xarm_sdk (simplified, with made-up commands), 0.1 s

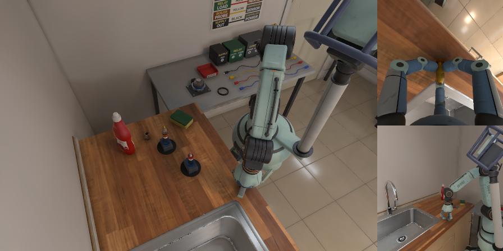R 293 189 14, 1 -1 -100, 4 100 -1, 10, tips 0 -13 132, 11 6 132, -11 6 132. Base. Camera 693 372 834, -40 -51 -76, -79 62 0
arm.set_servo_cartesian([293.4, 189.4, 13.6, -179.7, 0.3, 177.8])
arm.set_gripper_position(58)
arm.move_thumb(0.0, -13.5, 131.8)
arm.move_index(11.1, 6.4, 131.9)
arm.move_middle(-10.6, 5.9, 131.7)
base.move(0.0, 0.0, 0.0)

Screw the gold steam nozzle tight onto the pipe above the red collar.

arm.set_servo_cartesian([293.4, 189.4, 18.2, -179.7, 0.3, 178.0])
arm.set_gripper_position(0)
arm.move_thumb(0.0, -6.1, 127.3)
arm.move_index(0.0, -0.4, 122.9)
arm.move_middle(0.7, 0.0, 123.7)
base.move(-0.1, -0.1, 0.0)
